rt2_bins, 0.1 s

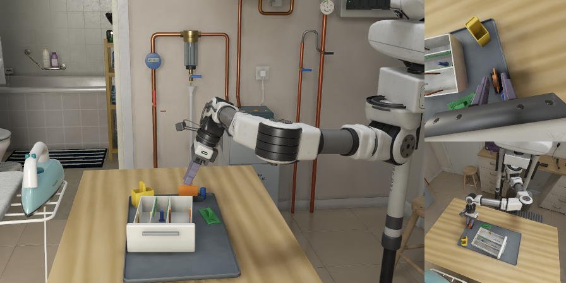R 738 -218 72, 41 -3 -91, -6 -100 0, 26. Camera 850 1208 604, -12 -95 -28, -99 12 1

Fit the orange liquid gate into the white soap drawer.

0 128 128 128 128 128 128 194
